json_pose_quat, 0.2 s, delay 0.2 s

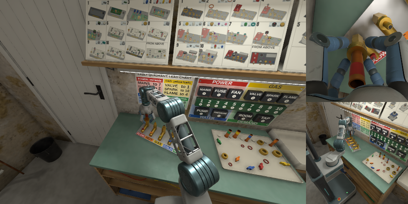R 613 345 91, 0 0 -100, -94 35 0, 49, tips 0 -34 157, 34 0 157, 0 35 157, -34 0 157. Base. Camera 25 180 736, 78 15 -61, 19 -98 0
{"arm": {"position": [0.613, 0.345, 0.091], "rotation": [0.001, 0.570, -0.822, 0.000], "gripper": 0.049, "thumb": [0.000, -0.034, 0.157], "index": [0.034, 0.000, 0.157], "middle": [0.000, 0.035, 0.157], "ring": [-0.034, 0.000, 0.157]}, "base": [0.000, 0.000, 0.000]}

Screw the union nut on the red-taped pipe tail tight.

{"arm": {"rotation": [0.001, 0.795, -0.607, 0.001], "gripper": 0.042, "thumb": [0.000, -0.030, 0.157], "index": [0.031, 0.000, 0.157], "middle": [0.000, 0.032, 0.157], "ring": [-0.030, 0.000, 0.157]}}
